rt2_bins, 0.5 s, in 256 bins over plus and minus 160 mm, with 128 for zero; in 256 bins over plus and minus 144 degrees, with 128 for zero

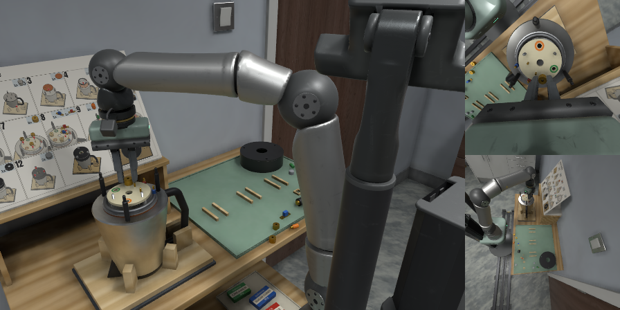R 420 240 237, 0 0 -100, 46 89 0, 17. Base. Camera -241 482 620, 70 -56 -45, -63 -78 0

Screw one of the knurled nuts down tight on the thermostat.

0 128 128 128 128 128 72 255 128 128 128
